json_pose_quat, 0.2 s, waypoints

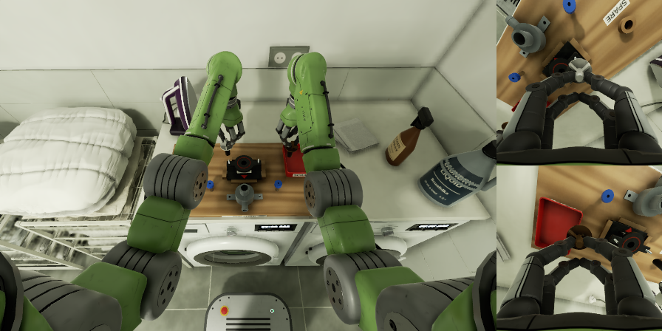R 615 -147 188, 0 0 -100, -37 93 0, 9, tips 18 -12 146, 18 13 146, -18 6 144, -18 -6 144. L 621 62 188, 0 1 -100, 70 71 1, 9, tips 18 12 146, 18 -12 146, -18 -6 144, -18 6 144. Base. Head 0 54. Camera 109 -1 744, 58 0 -82, 0 -100 0
{"right": {"position": [0.615, -0.147, 0.188], "rotation": [0.000, -0.188, 0.982, 0.002], "gripper": 0.009, "thumb": [0.018, -0.012, 0.146], "index": [0.018, 0.013, 0.146], "middle": [-0.018, 0.006, 0.144], "ring": [-0.018, -0.006, 0.144]}, "left": {"position": [0.621, 0.062, 0.188], "rotation": [0.001, -0.380, -0.925, -0.004], "gripper": 0.009, "thumb": [0.018, 0.012, 0.146], "index": [0.018, -0.012, 0.146], "middle": [-0.018, -0.006, 0.144], "ring": [-0.018, 0.006, 0.144]}, "base": [0.000, 0.000, 0.000], "head": [-0.001, 0.950]}

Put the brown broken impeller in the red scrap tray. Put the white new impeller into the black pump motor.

{"right": {"position": [0.615, -0.213, 0.156], "rotation": [0.000, -0.031, 1.000, 0.002], "gripper": 0.000, "thumb": [0.018, -0.004, 0.143], "index": [0.018, 0.000, 0.140], "middle": [-0.018, 0.001, 0.141], "ring": [-0.018, -0.001, 0.141]}, "left": {"position": [0.610, 0.002, 0.174], "rotation": [-0.002, -0.381, -0.924, 0.001], "gripper": 0.000, "thumb": [0.018, 0.004, 0.143], "index": [0.018, -0.001, 0.141], "middle": [-0.018, -0.001, 0.141], "ring": [-0.018, 0.000, 0.141]}, "base": [0.000, 0.001, 0.000]}
